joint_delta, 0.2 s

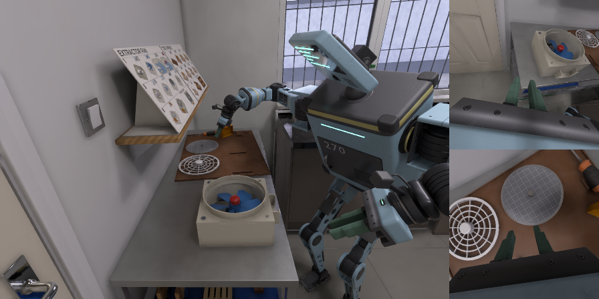R joints 115 115 -88 116 -109 69 50, 328 -658 114, 32 -32 -89, -71 -70 0, 39. L joints 110 73 -68 116 -79 53 -10, 532 251 227, 47 -60 -64, -79 -62 0, 19. Torso joints 371. Base. Camera 910 456 606, -44 -79 -43, -86 51 -6

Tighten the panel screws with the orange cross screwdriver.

R502521477417528415364500 L501500501500501502500500 T498 B500500500
